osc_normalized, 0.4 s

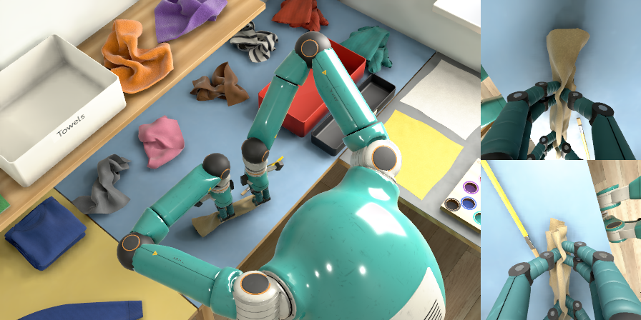R 368 -96 45, 0 -1 -100, -93 37 0, 0, tips 0 -6 144, 12 8 145, -12 8 146. L 411 10 49, 1 0 -100, 93 -36 1, 0, tips 0 6 144, 12 -9 145, -12 -8 146. Base. Camera -264 627 1614, 39 -41 -82, -76 -65 -4

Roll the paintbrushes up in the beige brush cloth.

[0.010, 0.045, 0.091, 0.002, 0.003, 0.045, 1.00, 0.000, 0.006, -0.006, 0.000, -0.010, -0.003, 0.000, -0.011, -0.002, -0.007, 0.051, 0.085, -0.002, -0.003, 0.057, 1.00, 0.000, 0.000, 0.000, 0.000, 0.010, 0.000, 0.000, 0.000, 0.000, 0.000, 0.000, 0.000]
